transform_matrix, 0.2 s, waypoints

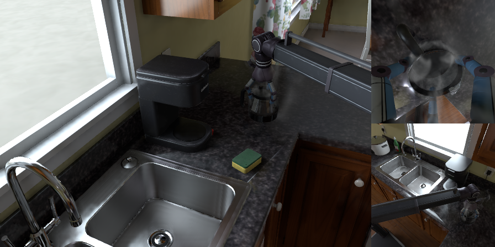R 642 713 1025, 17 -1 -99, 42 -90 8, 93, tips 0 -53 146, 50 29 147, -47 26 147. Camera -589 401 1705, 73 41 -55, 46 -89 -6
matrix: 0.891 0.421 0.170 0.642 0.429 -0.903 -0.014 0.713 0.148 0.085 -0.985 1.025; gripper: 0.093; thumb: 0.000 -0.053 0.146; index: 0.050 0.029 0.147; middle: -0.047 0.026 0.147

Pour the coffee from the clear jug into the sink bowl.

matrix: 0.890 0.423 0.173 0.641 0.431 -0.902 -0.016 0.714 0.149 0.089 -0.985 1.045; gripper: 0.079; thumb: 0.000 -0.018 0.138; index: 0.003 0.001 0.132; middle: -0.003 0.002 0.132
